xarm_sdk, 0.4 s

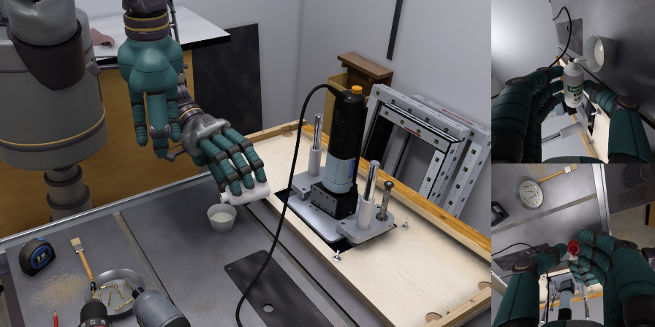R 142 -642 266, 0 -1 -100, 30 95 -1, 28, tips 0 -29 232, 37 25 234, 0 27 235, -37 25 234. L 331 -684 89, 12 -93 -34, 7 35 -93, 42, tips 0 37 231, 37 -31 234, 0 -34 235, -37 -32 235. Camera -160 -1502 809, 43 71 -56, 86 -51 1
right.set_servo_cartesian([141.5, -641.6, 265.7, -179.7, 0.0, 162.3])
right.set_gripper_position(117)
right.move_thumb(0.0, -28.6, 232.0)
right.move_index(36.8, 25.5, 234.1)
right.move_middle(0.0, 27.4, 235.2)
right.move_ring(-36.8, 25.5, 234.2)
left.set_servo_cartesian([331.1, -683.9, 88.7, -110.3, 6.1, -175.0])
left.set_gripper_position(176)
left.move_thumb(0.0, 36.6, 231.4)
left.move_index(36.8, -31.3, 234.5)
left.move_middle(0.0, -33.5, 234.6)
left.move_ring(-36.8, -32.4, 234.6)

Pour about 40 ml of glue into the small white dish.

right.set_servo_cartesian([141.5, -641.5, 265.8, -179.7, 0.0, 162.3])
right.set_gripper_position(101)
right.move_thumb(0.0, -27.1, 231.7)
right.move_index(36.9, 25.6, 234.1)
right.move_middle(0.0, 24.9, 234.2)
right.move_ring(-36.9, 25.6, 234.1)
left.set_servo_cartesian([328.6, -686.0, 92.3, -110.8, 11.5, -177.1])
left.set_gripper_position(114)
left.move_thumb(0.0, 16.2, 224.7)
left.move_index(36.9, -21.6, 231.9)
left.move_middle(0.0, -22.5, 231.8)
left.move_ring(-36.9, -21.5, 231.1)
